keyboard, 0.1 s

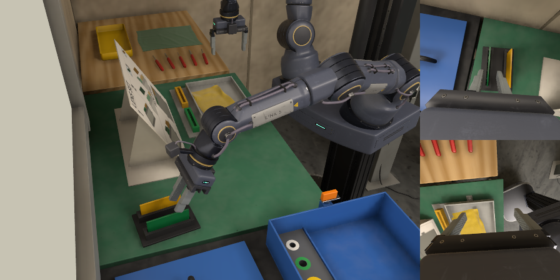R 63 641 1408, 0 100 0, 96 0 28, 110. L -88 695 665, -46 87 -20, -39 0 92, 30. Base. Camera 783, -1 61 79, 100 1 0

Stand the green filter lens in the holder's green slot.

L> a3 f5 s3
